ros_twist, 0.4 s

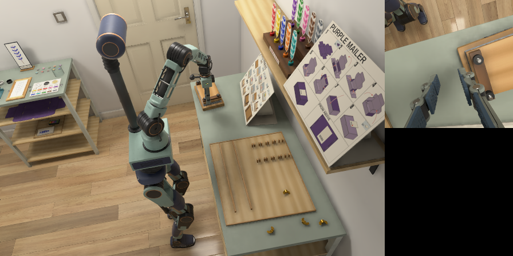R 359 348 135, -1 -3 -100, 0 100 -3, 38. Base. Camera 222 -1045 1399, 0 68 -73, 98 -14 -12

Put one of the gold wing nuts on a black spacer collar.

twist: {linear: {x: 0.047, y: -0.281, z: -0.007}, angular: {x: -0.14, y: -0.12, z: -0.33}}
gripper: {position: 0.042}
cmd_vel: {linear: {x: 0.000, y: 0.000}, angular: {z: 0.000}}
